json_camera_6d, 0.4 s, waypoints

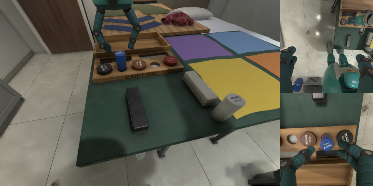R -61 -143 316, -1 66 75, -98 16 -15, 50, tips 0 -35 146, 12 33 147, -12 33 147. L -239 -267 -45, 0 67 74, 98 -16 14, 126, tips 0 75 145, 12 -74 147, -12 -74 147. Base. Head -12 48. Camera 1042, 0 -67 -74
{"right": {"position": [-0.061, -0.143, 0.316], "rotation": [0.218, 0.731, -0.647, -0.976, 0.158, -0.150], "gripper": 0.050, "thumb": [0.000, -0.035, 0.146], "index": [0.012, 0.033, 0.147], "middle": [-0.012, 0.033, 0.147]}, "left": {"position": [-0.239, -0.267, -0.045], "rotation": [-0.208, -0.726, 0.656, 0.978, -0.155, 0.138], "gripper": 0.126, "thumb": [0.000, 0.075, 0.145], "index": [0.012, -0.074, 0.147], "middle": [-0.012, -0.074, 0.147]}, "base": [0.000, 0.000, 0.000], "head": [-0.209, 0.839]}

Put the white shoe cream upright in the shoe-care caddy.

{"right": {"position": [0.057, -0.093, 0.251], "rotation": [0.217, 0.730, -0.648, -0.976, 0.158, -0.149], "gripper": 0.050, "thumb": [0.000, -0.035, 0.146], "index": [0.012, 0.033, 0.147], "middle": [-0.012, 0.032, 0.146]}, "left": {"position": [-0.238, -0.268, -0.046], "rotation": [-0.207, -0.727, 0.655, 0.978, -0.155, 0.138], "gripper": 0.126, "thumb": [0.000, 0.075, 0.145], "index": [0.012, -0.074, 0.147], "middle": [-0.012, -0.074, 0.147]}, "base": [0.000, 0.000, 0.000], "head": [-0.210, 0.838]}
